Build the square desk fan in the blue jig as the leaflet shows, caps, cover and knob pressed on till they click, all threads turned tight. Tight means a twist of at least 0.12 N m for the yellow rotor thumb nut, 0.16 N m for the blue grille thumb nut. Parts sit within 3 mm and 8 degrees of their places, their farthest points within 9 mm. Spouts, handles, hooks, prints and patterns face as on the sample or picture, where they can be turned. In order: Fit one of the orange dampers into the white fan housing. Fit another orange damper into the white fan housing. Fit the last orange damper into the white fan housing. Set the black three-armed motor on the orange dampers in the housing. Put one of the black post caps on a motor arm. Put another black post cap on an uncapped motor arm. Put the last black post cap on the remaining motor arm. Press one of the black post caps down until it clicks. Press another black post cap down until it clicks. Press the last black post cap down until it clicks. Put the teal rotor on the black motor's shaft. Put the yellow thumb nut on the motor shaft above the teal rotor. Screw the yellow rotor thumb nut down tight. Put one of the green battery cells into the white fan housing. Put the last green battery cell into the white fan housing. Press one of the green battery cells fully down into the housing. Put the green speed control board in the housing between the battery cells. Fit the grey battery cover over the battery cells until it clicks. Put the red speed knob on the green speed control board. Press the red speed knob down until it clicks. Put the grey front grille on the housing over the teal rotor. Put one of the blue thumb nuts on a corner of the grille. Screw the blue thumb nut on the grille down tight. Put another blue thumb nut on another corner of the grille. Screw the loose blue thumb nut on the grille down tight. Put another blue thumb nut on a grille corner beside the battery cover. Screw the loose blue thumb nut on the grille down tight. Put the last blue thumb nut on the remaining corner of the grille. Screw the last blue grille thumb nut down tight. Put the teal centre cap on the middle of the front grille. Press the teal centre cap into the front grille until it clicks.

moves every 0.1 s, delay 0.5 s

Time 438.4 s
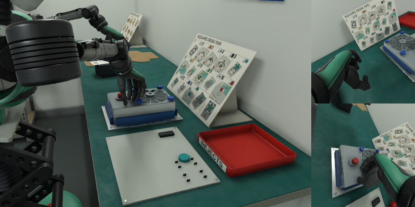C525 R477590448499600500533500594027t515526624i521568625m504567625r488571622l472571609e458526343 L457570526507595470402500478031t516485607i516422607m506457574r490460566l478461559e351543561

R457499516
R457499510e499492502
R477500498e496497496
R502500489e494501491
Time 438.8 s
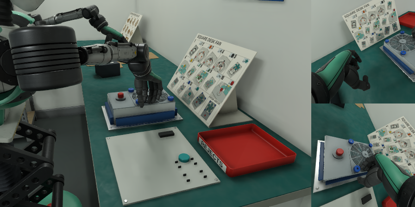C525 R491591445499600500534500594027t515526624i521568626m504568625r488568622l472571609e458528343 L457570525507595470402500478031t516485607i516422607m506457574r490460566l478461559e351543561

R529501484
R544499484
R543500489
R528501497
